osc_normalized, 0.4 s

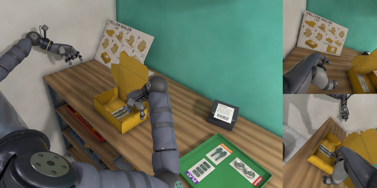R 514 -36 934, 8 -1 -100, 12 99 0, 42, tips 15 7 124, 15 86 125, 6 44 74, -10 40 66, -21 39 59. L 529 431 988, 9 -83 -55, -98 -17 10, 38, tips 15 -11 124, 15 -83 126, 6 -44 74, -10 -40 66, -21 -39 60. Base. Camera 62 -438 1501, 61 51 -61, 67 -74 6

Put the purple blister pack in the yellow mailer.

[-0.018, -0.561, -0.057, -0.011, -0.084, -0.041, 0.12, 0.000, 0.000, 0.000, 0.000, 0.000, 0.000, 0.000, 0.000, 0.000, 0.000, 0.000, 0.000, 0.000, 0.000, 0.000, 0.000, 0.000, 0.000, 0.000, 0.000, 0.000, 0.21, 0.000, 0.000, 0.000, 0.000, 0.000, 0.000, 0.000, 0.000, 0.000, 0.000, 0.000, 0.000, 0.000, 0.000, 0.000, 0.000, 0.000, 0.000]
